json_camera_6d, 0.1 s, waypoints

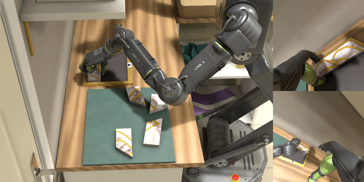R -4 -403 1494, 1 73 68, -100 -6 7, 96, tips 15 -12 123, 21 106 124, 4 106 125, -13 107 122, -28 104 102. L -174 -76 1647, -11 73 67, 99 6 10, 49, tips 16 -14 124, 24 -78 126, 7 -77 126, -10 -43 56, -22 -42 50. Base. Camera 1085, -1 -73 -68
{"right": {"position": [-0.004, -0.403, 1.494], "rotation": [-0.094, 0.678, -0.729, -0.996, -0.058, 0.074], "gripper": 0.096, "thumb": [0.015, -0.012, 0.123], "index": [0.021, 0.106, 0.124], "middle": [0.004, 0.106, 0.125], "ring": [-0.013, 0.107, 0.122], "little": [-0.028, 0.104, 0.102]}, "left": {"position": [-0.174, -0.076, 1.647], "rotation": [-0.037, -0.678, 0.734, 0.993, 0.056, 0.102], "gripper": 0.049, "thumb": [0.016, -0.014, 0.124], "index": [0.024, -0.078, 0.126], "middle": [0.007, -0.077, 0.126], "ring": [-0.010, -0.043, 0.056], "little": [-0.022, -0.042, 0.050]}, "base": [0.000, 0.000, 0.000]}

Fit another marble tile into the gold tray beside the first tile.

{"right": {"position": [-0.004, -0.403, 1.494], "rotation": [-0.094, 0.677, -0.730, -0.996, -0.059, 0.074], "gripper": 0.096, "thumb": [0.015, -0.012, 0.123], "index": [0.021, 0.106, 0.124], "middle": [0.004, 0.106, 0.125], "ring": [-0.013, 0.107, 0.122], "little": [-0.028, 0.104, 0.102]}, "left": {"position": [-0.175, -0.075, 1.647], "rotation": [-0.029, -0.685, 0.728, 0.994, 0.059, 0.094], "gripper": 0.054, "thumb": [0.016, -0.010, 0.124], "index": [0.024, -0.081, 0.126], "middle": [0.007, -0.081, 0.126], "ring": [-0.010, -0.042, 0.056], "little": [-0.021, -0.041, 0.051]}, "base": [0.000, 0.000, 0.000]}
